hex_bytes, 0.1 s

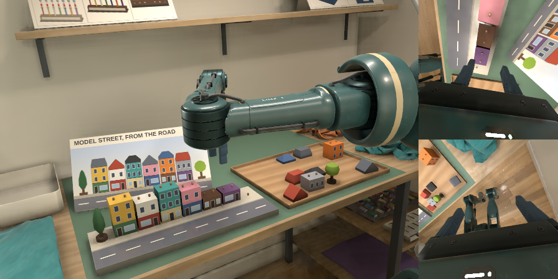R 722 192 1034, -12 99 -1, 99 12 4, 110. L -2 357 898, -1 100 -1, -43 0 90, 55. Base. Camera 1290, -2 32 95, 100 7 0

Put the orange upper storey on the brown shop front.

8008008008008008000006D4839817800800800807800800800
